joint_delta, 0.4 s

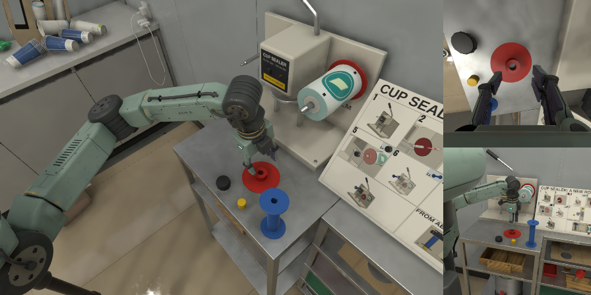R joints -41 91 75 97 -84 -100 33, 784 -61 883, 18 1 -98, 98 3 18, 58. Torso joints 596. Base. Camera 509 -387 1446, 30 59 -75, 81 -58 -13

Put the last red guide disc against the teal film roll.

R531520540405417483546500 T503 B500500500
